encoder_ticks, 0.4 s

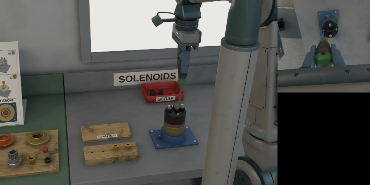R joints -24 5 -8 102 1 73 -82, 459 117 286, 0 0 -100, 99 14 0, 31. Torso joints 496. Base. Camera -546 326 730, 88 -7 -47, -6 -100 3
1780,2103,1960,3204,2056,2883,1112,31,496,0,0,2048

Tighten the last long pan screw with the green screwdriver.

1801,2106,1983,3206,2055,2881,757,22,496,0,0,2048
